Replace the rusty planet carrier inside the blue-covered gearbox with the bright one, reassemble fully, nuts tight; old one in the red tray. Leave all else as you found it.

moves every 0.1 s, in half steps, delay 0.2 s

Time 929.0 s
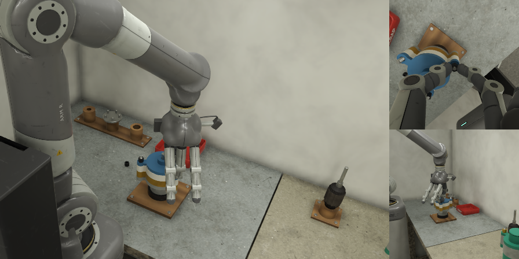C536 R508675452500600500527500404007t500484677i530626655m500515679r470626655e449556391

R502502498500404500500
R502500498500404500500
R502500500500402500500
R502502500500402500500
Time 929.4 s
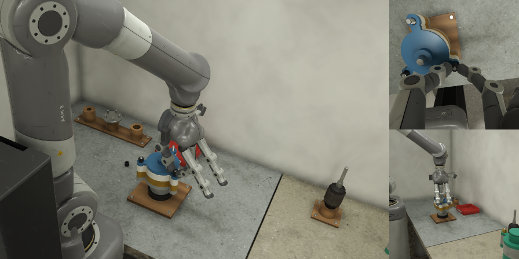C536 R508675452500600500585500447007t500484677i530626655m500515679r470626655e450556390

R502502500500404500500
R502500500500404500500
R502500500502404500500
R502502500502404500500
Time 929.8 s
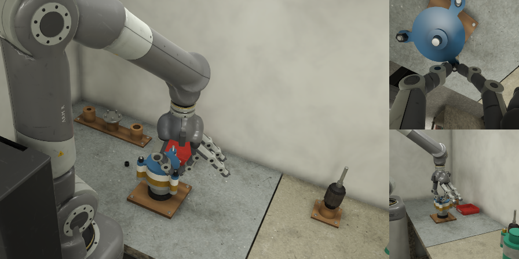C536 R508675452500600500598500519007t500485677i530626655m500515679r470626655e450556390

R502502502500404500500
R500502502500404500500
R500502502500404500500
R500502502500404500500
